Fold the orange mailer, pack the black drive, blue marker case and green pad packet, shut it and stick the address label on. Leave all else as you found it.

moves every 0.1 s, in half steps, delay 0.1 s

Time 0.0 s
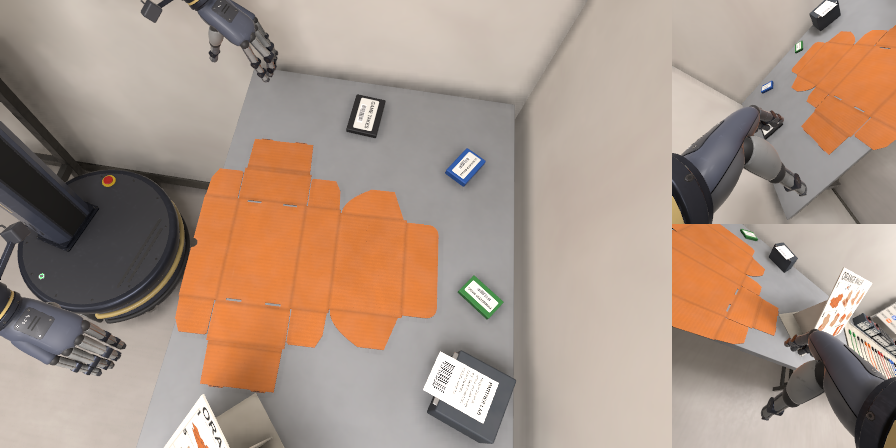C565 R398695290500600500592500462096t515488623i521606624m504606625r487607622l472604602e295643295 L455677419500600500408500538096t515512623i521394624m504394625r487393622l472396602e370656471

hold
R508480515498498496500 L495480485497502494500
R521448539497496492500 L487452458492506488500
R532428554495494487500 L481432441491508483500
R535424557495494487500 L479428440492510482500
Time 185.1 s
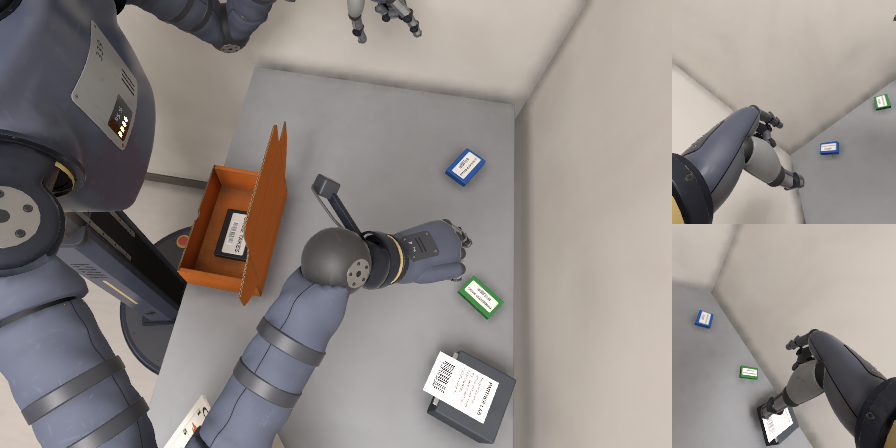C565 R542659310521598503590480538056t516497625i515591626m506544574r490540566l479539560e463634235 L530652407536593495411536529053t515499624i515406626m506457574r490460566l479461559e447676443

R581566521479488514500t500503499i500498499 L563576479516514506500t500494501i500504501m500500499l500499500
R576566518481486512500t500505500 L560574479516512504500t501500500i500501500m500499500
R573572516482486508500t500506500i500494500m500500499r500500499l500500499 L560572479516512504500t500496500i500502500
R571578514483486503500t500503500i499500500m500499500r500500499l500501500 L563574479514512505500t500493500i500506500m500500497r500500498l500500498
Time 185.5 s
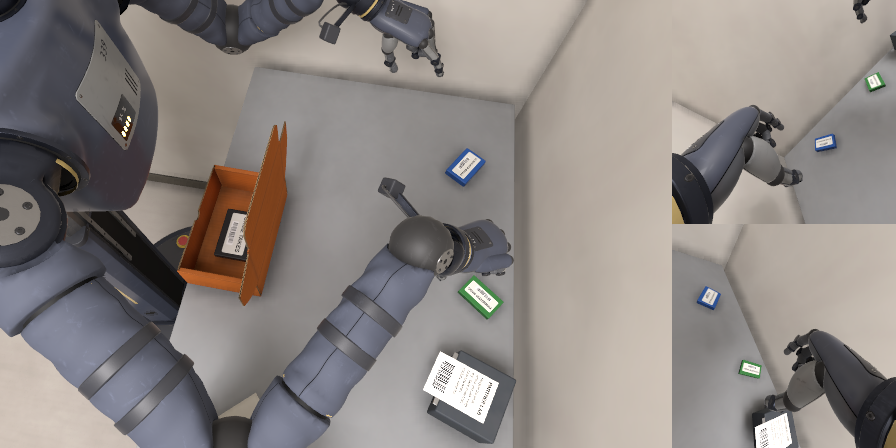C565 R558674314512599490587494549047t516504624i515588625m506544574r490540566l479539560e476638250 L543668403531595503413527542049t515497625i515409626m506456574r490460566l479461559e450675441

R566584512483484501500i500501500r500500501l500501500 L566574479514514505500t500502500i500499499m500501500r499500500l500500501
R560588509486484498500r500500501l500500501e529514554 L566574479514514505500m500500501r500500501l500500501
R548592507487484493500t499499500 L566570479516512504500m500500502
R540594504487484491500m500501500 L566570479516512504500
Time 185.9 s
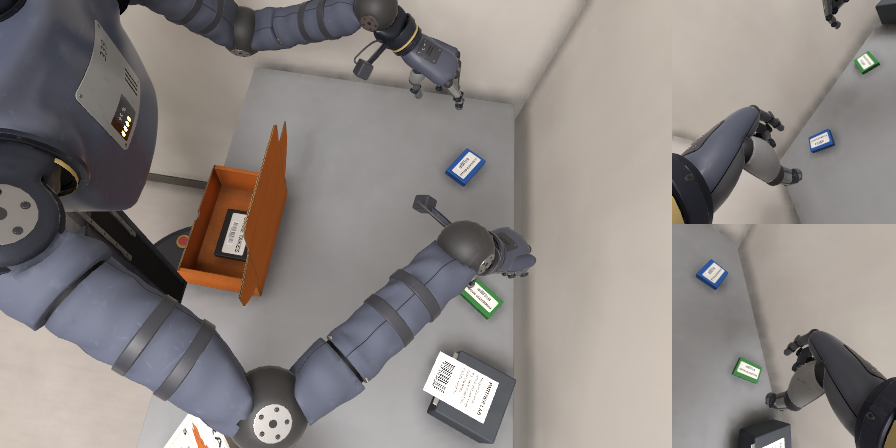C565 R570690316513597482581500558046t516505624i515589625m506543574r490540567l479539560e482641262 L556682400528596510416519551050t515497625i515408625m506457574r490460566l478461560e458673436

R531602502488484489500 L566570479514514505500
R524602500488484489500 L566570479514514505500
R513588501491490492500 L566572479516514504500
R504568501 L562574481516514504500
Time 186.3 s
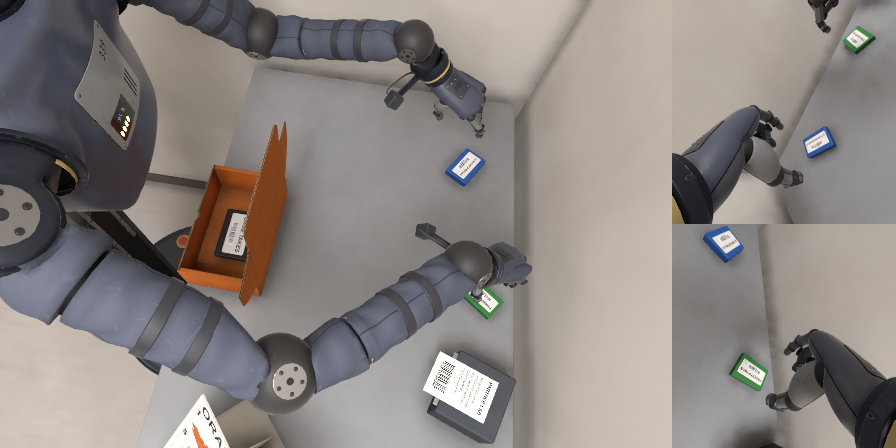C565 R577712316521594475574501567047t515504624i515589625m506544574r490540567l479539560e483648272 L570698396524595518421508561051t515498625i515408625m506457574r490460566l479461560e469667429

R499538499500498497500 L547568484513512504500
R497512500 L532560489510510504500
L517558494
L504552498501502499500
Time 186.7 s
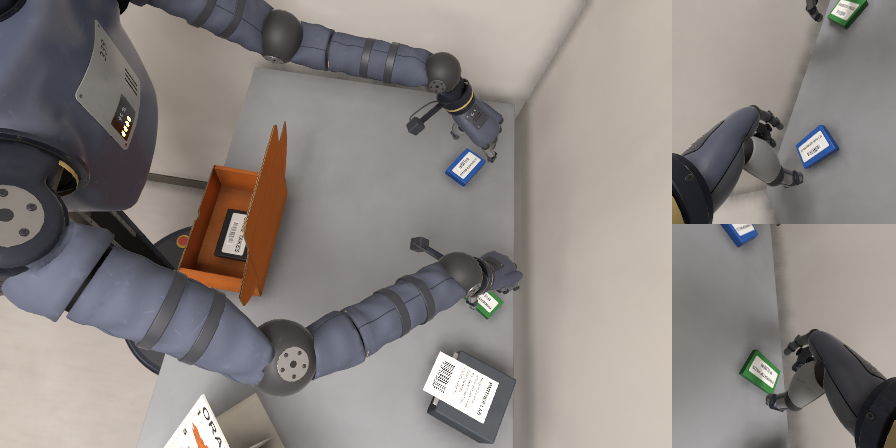C565 R577718316523594475574500568047t515504624i515589625m506544574r490540567l479539560e482650274 L580713394522594525426500568051t515498625i515408625m506457574r490460566l479461560e477661420

L499532501
hold
hold
L499500499
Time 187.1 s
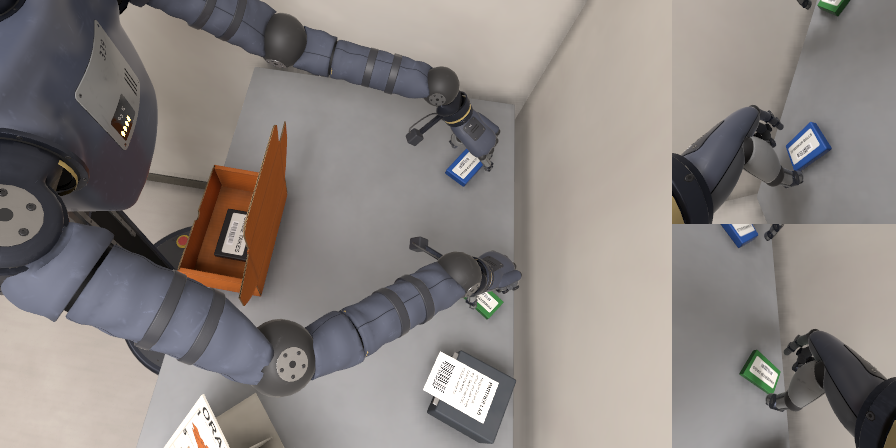C565 R577718316523594475574500568047t515504624i515589625m506544574r490540567l479539560e482650274 L580718394523594525427500568051t515498625i515408625m506457574r490460566l479461560e477661419

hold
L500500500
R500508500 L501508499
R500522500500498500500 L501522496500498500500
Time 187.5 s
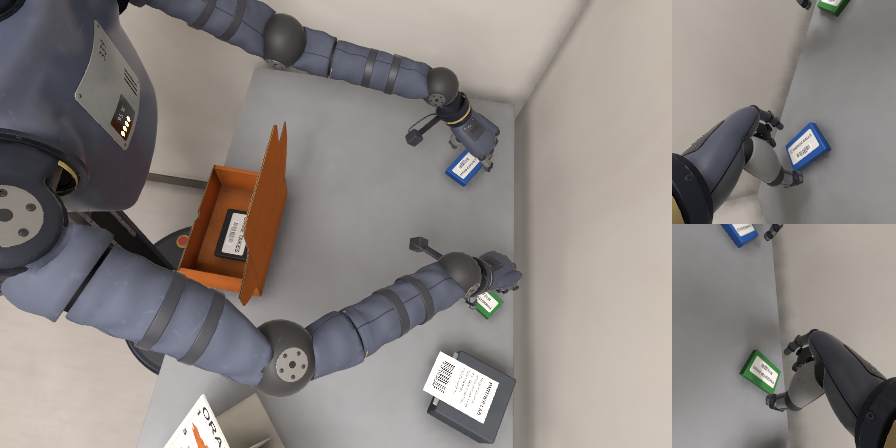C565 R577719316523594475574500568047t515504624i515589625m506544574r490540567l479539560e482650274 L580719393523594525427500568051t515498625i515408625m506457574r490460566l479461560e477661419

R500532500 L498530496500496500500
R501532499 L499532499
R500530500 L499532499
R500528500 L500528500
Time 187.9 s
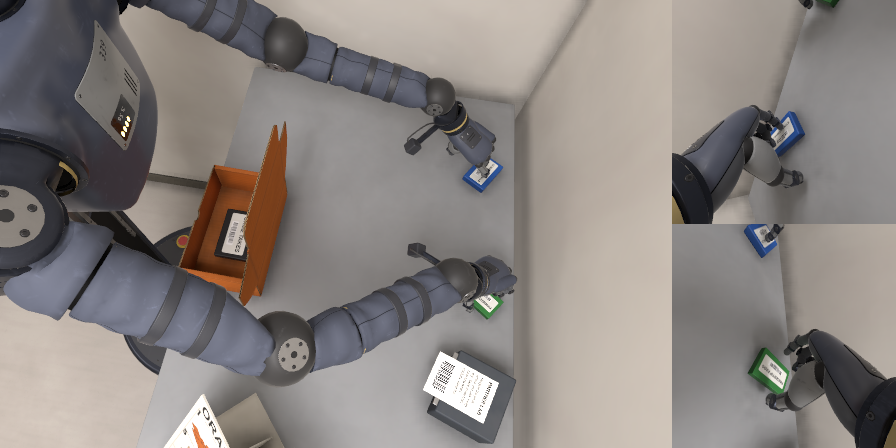C565 R577726316523594475573500568047t515504624i515589625m506544574r490540567l479539560e482652278 L580725393523594525426501567051t515498625i514407625m506457574r490460566l479461560e477660416

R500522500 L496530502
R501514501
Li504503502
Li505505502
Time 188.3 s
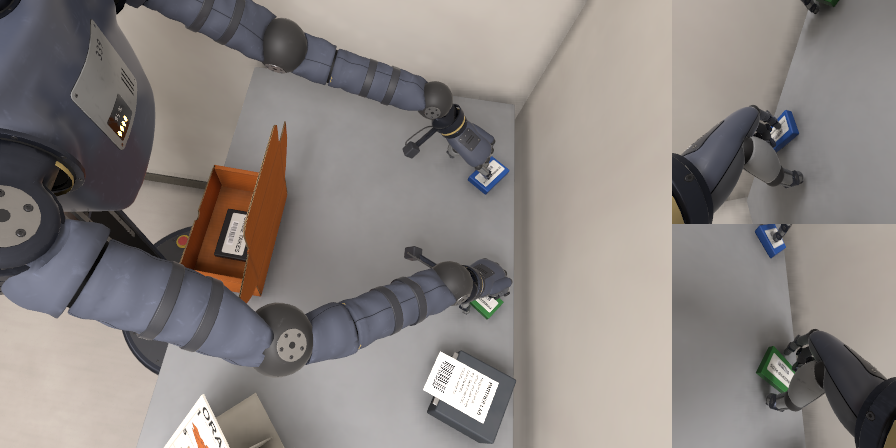C565 R577729316524594475573500568047t515504624i515589625m506544574r490540567l479539560e482653280 L580726392526594524426503567053t515498625i511403624m506457574r490460566l479461560e478660415

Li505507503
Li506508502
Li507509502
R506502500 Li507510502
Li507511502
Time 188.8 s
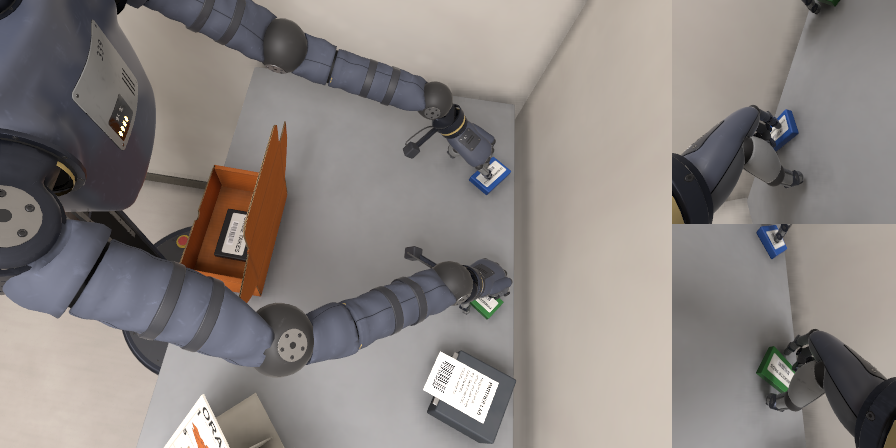C565 R577729316524594475573500568047t515504624i515589625m506544574r490540567l479539560e482653280 L581726392526594524425504567053t515498625i512403625m506457574r490460566l479461560e478660415

Li507512502
L490524505i507512502
Li507513502
Rt500505500i500495500 L490522505i507514502
Rt500513500i500487500 L489504506
Ri500487500 L489484506i506514502
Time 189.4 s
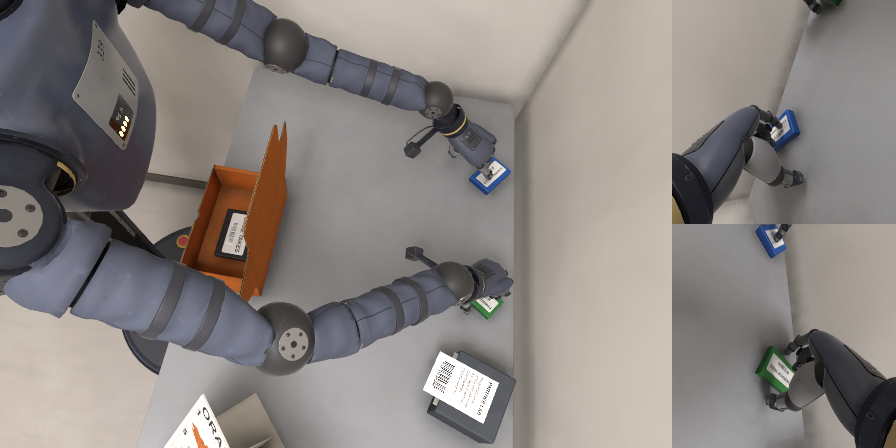C565 R577729316524594475573500568043t515507624i515586625m506544574r490540567l479539560e482653280 L581725392526594523425504566052t515498625i516406625m506457574r490460566l479461560e477661416

Rt500511500i500488500 L493468505i503511501
Rt500507500i500495500 L499456501i500502500
Rt501504499i501494499m500500499r500500499l500500499 L500468500i496492499
Rt501512498i501486497m500500497r500500497l500500497 L500488500i495490499
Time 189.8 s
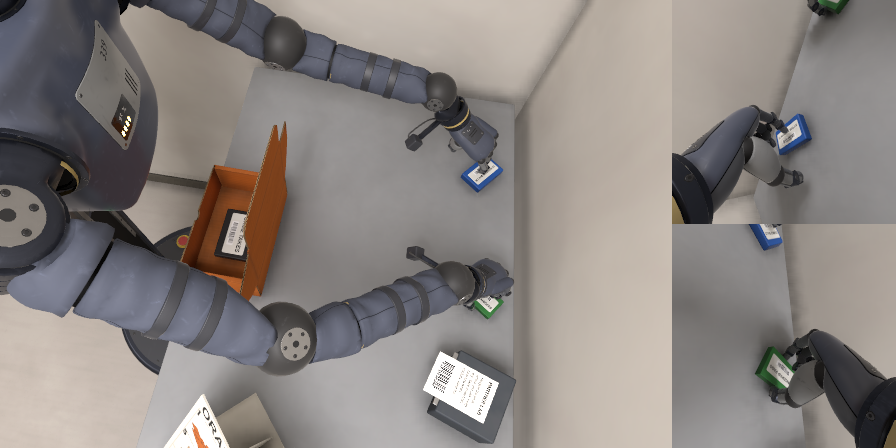C565 R577729316523594475573500568030t515516625i515577626m506544574r490540567l479539560e482653280 L580718393523594525426501567046t515498625i520417627m506457574r490460566l479461560e476661419

Rt501519496i502479495l501500497
Ri502481496m500500497r500500497
Rt502522496i503479496m500500497r500500497l501501497
R500500500m500500497r500500497
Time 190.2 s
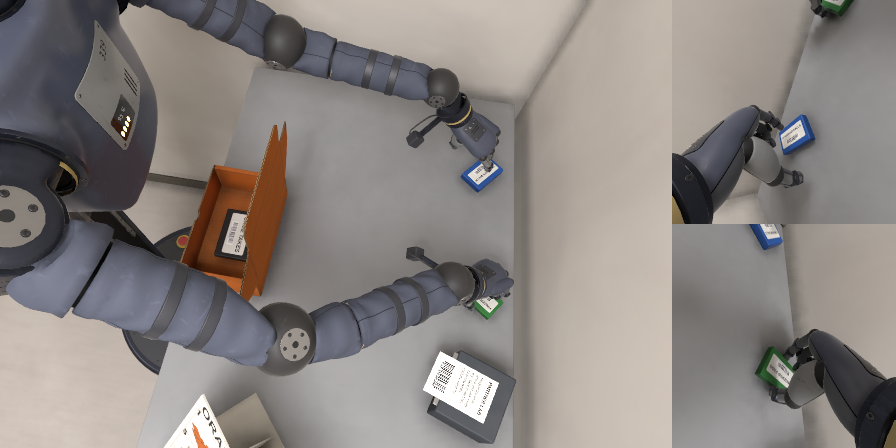C565 R577729316523594475573500568028t515516624i515575625m506544571r490540563l479539557e482653280 L580718393523594525426500567051t515498625i515408626m506457574r490460566l479461560e477661419

R500484500i502478495m500500497r500500497l500500498
R500456500m500500497r500500497l500500498
R493428496503504500500e498476446
R479412494507510501500t501522496m500500497r500501497l500501498e490474431
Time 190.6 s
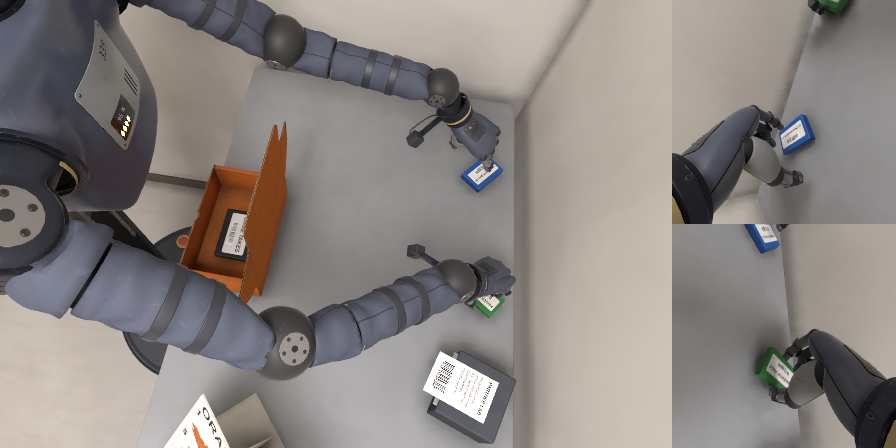C565 R577720316523594476574499568028t515516624i515575625m506544567r490540559l479540553e482651274 L580718393523594525426500567051t515498625i515408626m506457574r490460566l479461560e477661419

R466406493510514501500e482478426
R457404490510516501500m500500497l500501498 L497498500
R452406491511516502500
R446410491511516502500m500501498r500501499l500501499
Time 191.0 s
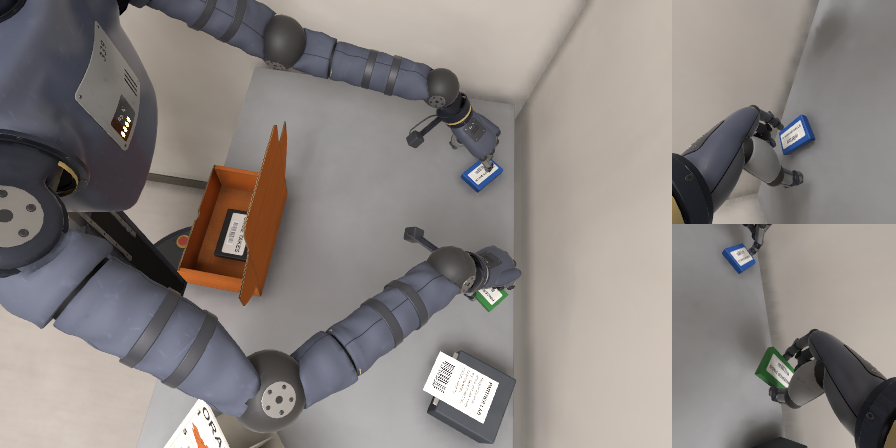C565 R570702314521596480580495560028t515516624i515575625m506544564r490541557l478541552e478646258 L579718393523594525426500567051t515498625i515408626m506457574r490460566l479461560e476662419

R442414490511516502500
R437416488511516500500
R433418487511516500500r499502499
R429422489511516497500
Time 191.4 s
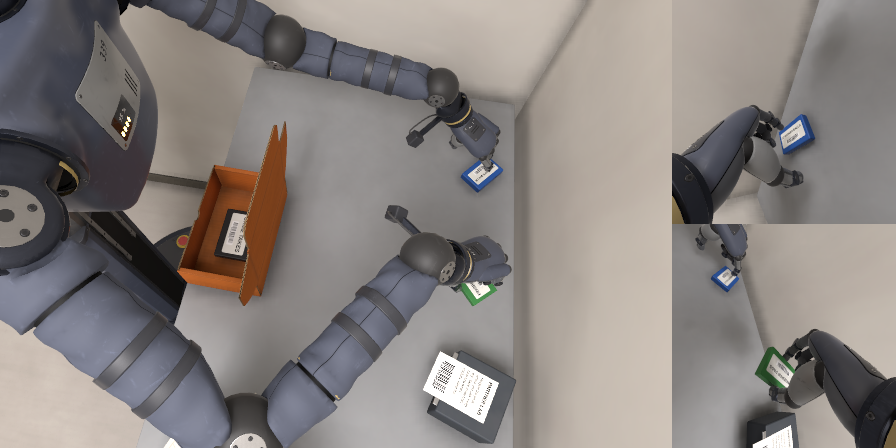C565 R557684312520597486586490550029t515516624i515575625m506545562r490542556l478542551e471643247 L579718393523594525426500567051t515498625i515408626m506457574r490460566l479461560e476662419

R426424492511516494500e464478453
R423426492511514491500 L500500500
R420430492509514487500
R416434496509516484500
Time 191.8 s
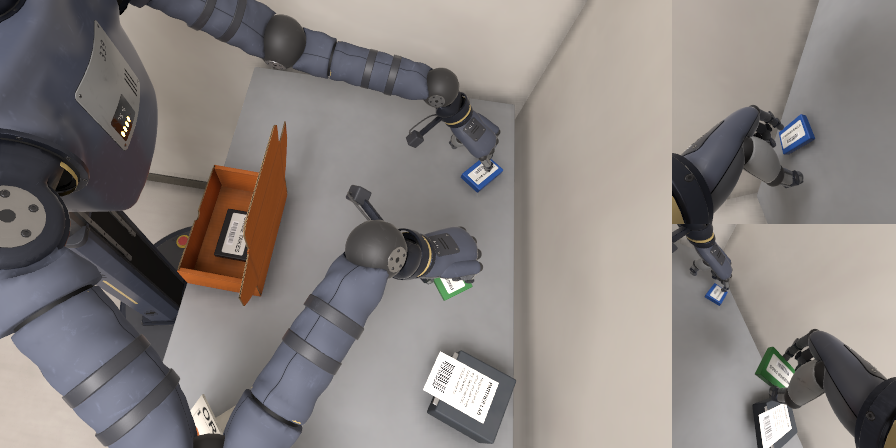C565 R541667310525596491590480539029t515516624i515575625m506545562r490543556l478542551e462639237 L579718393523594525426500567051t515498625i515408626m506457574r490460566l479461560e476661419

R414438502508518483500
R412440506504518484500
R432454508502514489500
R469478504
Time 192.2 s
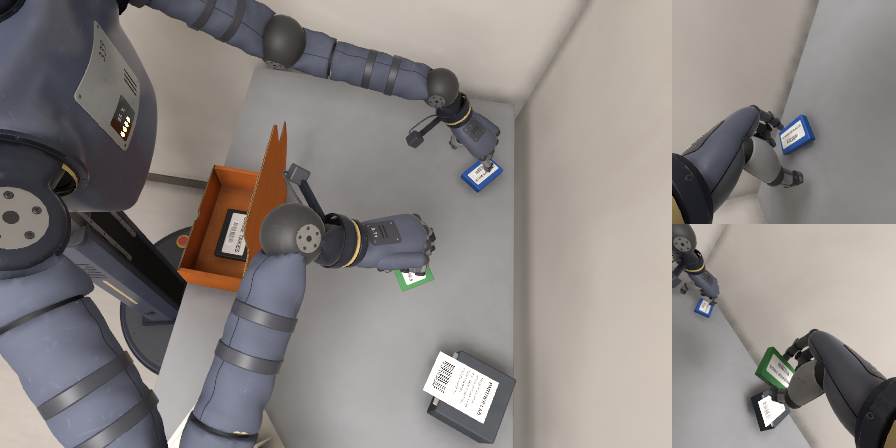C565 R523653310536593492591467526029t515516624i515575625m506545562r490543556l478542551e458638233 L579718393523594525426500567051t515498625i515408626m506457574r490460566l479461560e476661419

R494496500500502500500
hold
hold
hold
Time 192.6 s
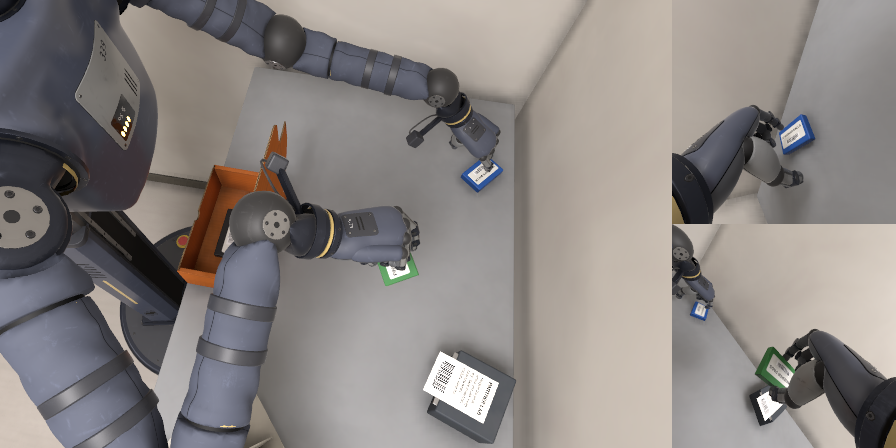C565 R521652310537593492591466524029t515516624i515575625m506545562r490543556l478542551e458638233 L580718393523594525426500567051t515498625i515408626m506457574r490460566l479461560e476661419

hold
R496498502
R496498502
hold
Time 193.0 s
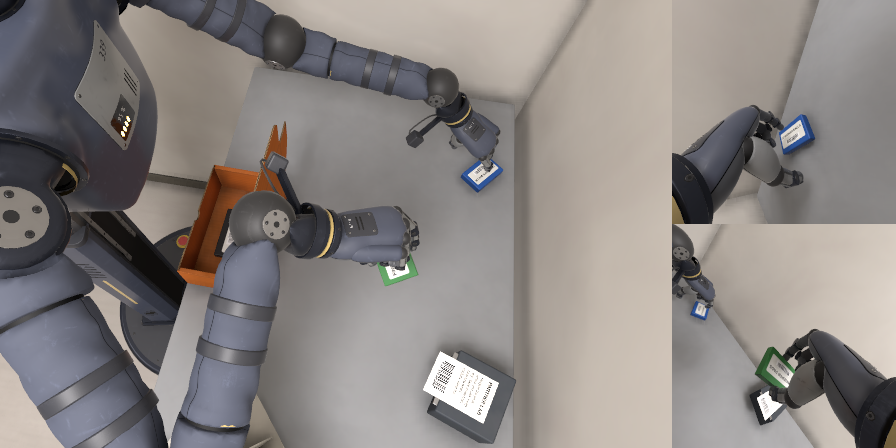C565 R520652310537593492591466524029t515516624i515575625m506545562r490543556l478542551e458638233 L579718393523594525426500567051t515498625i515408626m506457574r490460566l479461560e476661419

hold
B503500498
B514500492
B525500485
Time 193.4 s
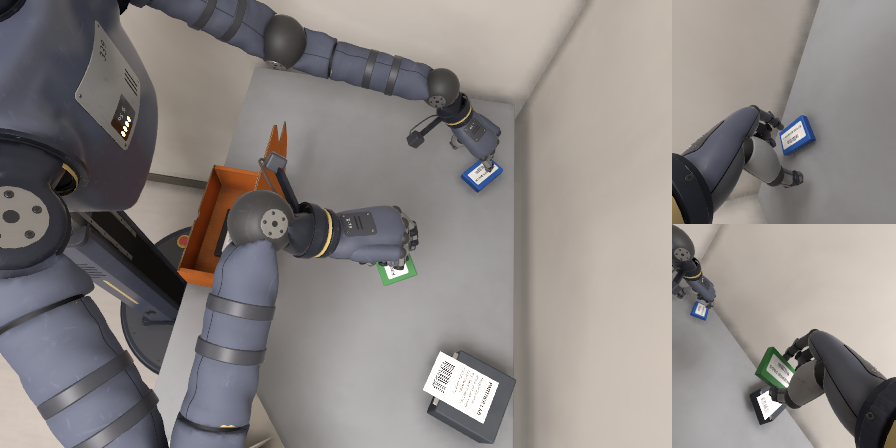C565 R521651309537592491591466523029t515516624i515575625m506545562r490543556l478542551e459638233 L581717391523594525426500568051t515498625i515408626m506457574r490460566l479461560e479662418

B528500484
B520500489
hold
hold
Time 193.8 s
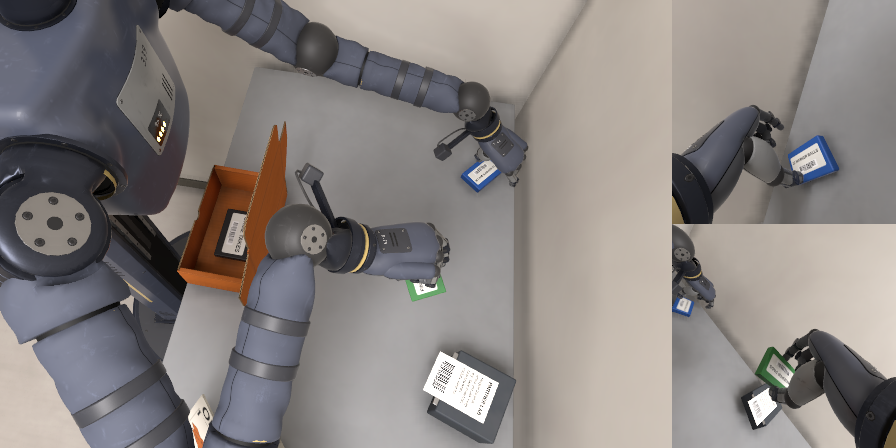C565 R532653305535593490592467520029t515516624i515575625m506545562r490543556l478542551e463638231 L594719384523594524429499570051t515498625i515408626m506457574r490460566l479461560e490661415

hold
hold
hold
hold
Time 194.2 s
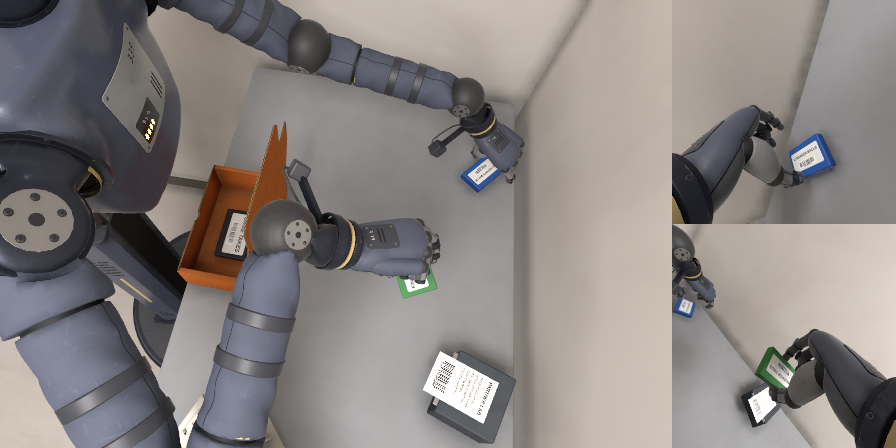C565 R528651305537592490592466520029t515516624i515575625m506545562r490543556l478542551e463638231 L591717385524594524429500570051t515498625i515408626m506457574r490460566l479461560e490661415

hold
hold
hold
hold
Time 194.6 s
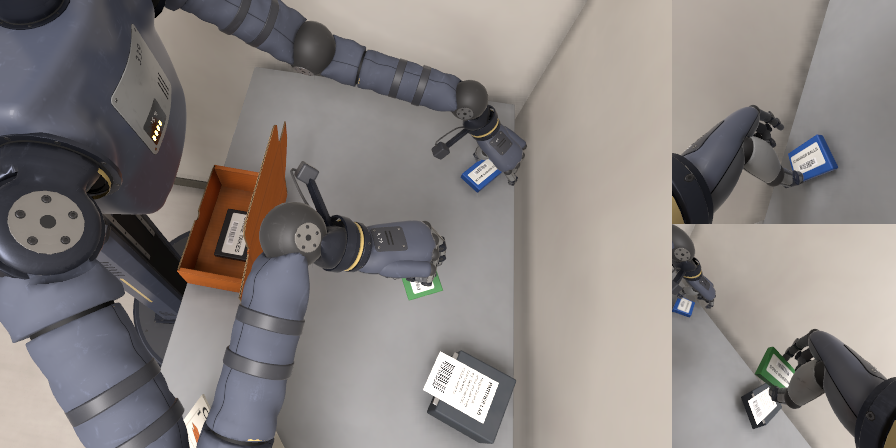C565 R528652305537593490592466520029t515516624i515575625m506545562r490543556l478542551e463638231 L591718385524594524429500570051t515498625i515408626m506457574r490460566l479461560e490661415

L489510517501512499500
L479518532503522497500
L480528528503516497500
L490534510
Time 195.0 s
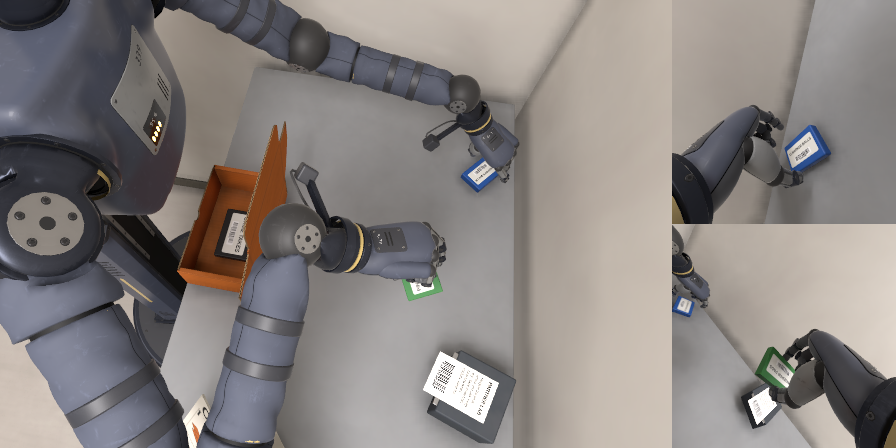C565 R529652305536593490592466520029t515516624i515575625m506545562r490543556l478542551e463638231 L589721389528593523436500577051t515498625i515408626m506457574r490460566l479461560e486664420

L497542500
L500538497
L501524499
hold
